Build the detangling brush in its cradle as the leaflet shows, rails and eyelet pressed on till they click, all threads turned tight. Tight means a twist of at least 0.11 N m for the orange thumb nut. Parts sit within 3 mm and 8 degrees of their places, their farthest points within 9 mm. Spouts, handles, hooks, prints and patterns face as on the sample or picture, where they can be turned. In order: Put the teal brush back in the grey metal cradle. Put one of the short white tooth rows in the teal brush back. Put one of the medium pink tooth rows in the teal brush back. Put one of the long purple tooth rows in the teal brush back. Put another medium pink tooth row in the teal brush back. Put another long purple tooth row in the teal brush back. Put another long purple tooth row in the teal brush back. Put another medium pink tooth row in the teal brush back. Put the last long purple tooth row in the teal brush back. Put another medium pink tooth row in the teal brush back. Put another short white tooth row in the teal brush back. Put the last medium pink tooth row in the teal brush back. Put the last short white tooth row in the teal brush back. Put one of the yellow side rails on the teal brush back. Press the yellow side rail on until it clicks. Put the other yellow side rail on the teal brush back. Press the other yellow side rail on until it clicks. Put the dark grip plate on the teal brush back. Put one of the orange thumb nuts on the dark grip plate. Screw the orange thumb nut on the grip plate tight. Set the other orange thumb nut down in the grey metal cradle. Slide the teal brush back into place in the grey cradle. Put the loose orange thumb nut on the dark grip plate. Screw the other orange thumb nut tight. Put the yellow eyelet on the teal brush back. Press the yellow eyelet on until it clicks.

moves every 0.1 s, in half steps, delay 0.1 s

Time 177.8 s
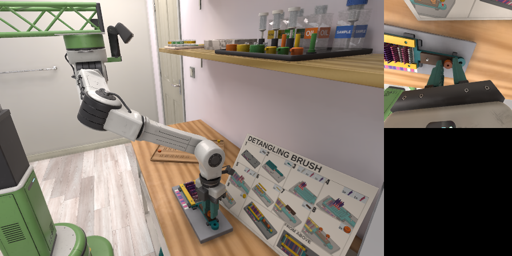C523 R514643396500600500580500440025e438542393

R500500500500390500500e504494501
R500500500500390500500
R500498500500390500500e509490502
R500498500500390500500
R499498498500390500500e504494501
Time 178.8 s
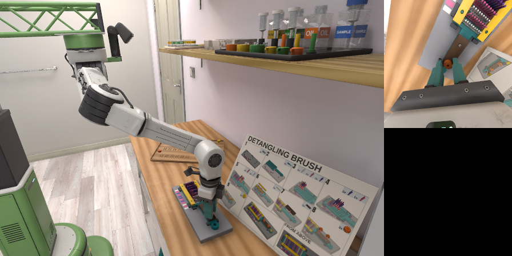C523 R514643396500600500524500597025e440540393

R500500500498390501500
R500500500498390501500e505490503
R500500500500390500500
R500498500500390500500
R498500501500390500500e502500499
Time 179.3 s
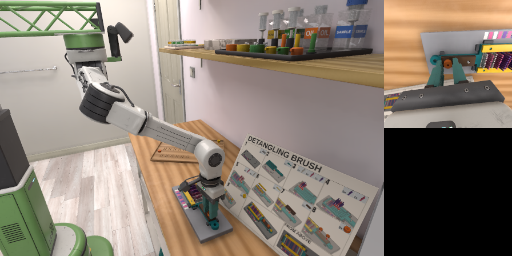C523 R514643396500600500432500573025e440539393

R500498500500390500500
R500500500500390500500e507494502
R500500500500390500500
R500500500500390500500
R500500500500392500500e504500501
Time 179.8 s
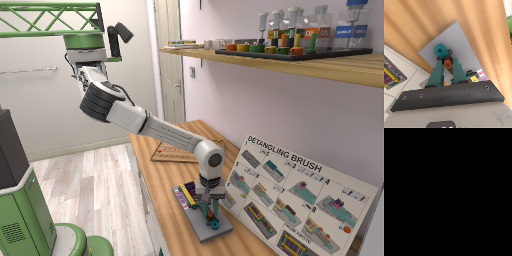C523 R514643396500600500401500483025e441538393

R500498500500392500500
R500498500500390500500e502492501
R500500500500390500500
R500500500500390500500
R498500501500396500489e500496500
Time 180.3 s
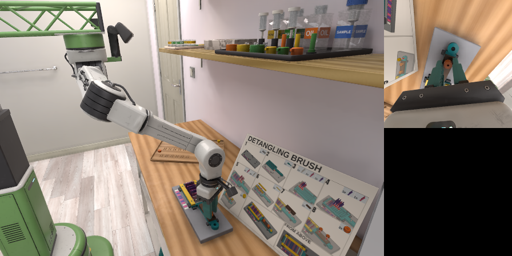C523 R514643396500600500459500409025e441538394

R500498500500428500500
R500498500500464500500
R499500498500488500500
hold
hold
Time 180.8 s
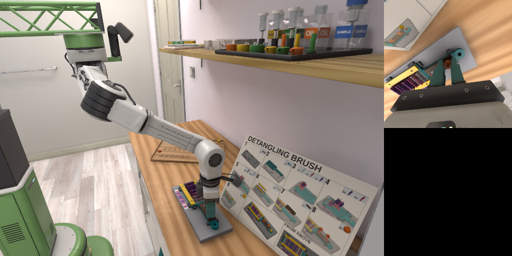C523 R514643396500600500503500400018e442537394

hold
R500500500500500500493
R500500500500500500504
hold
hold
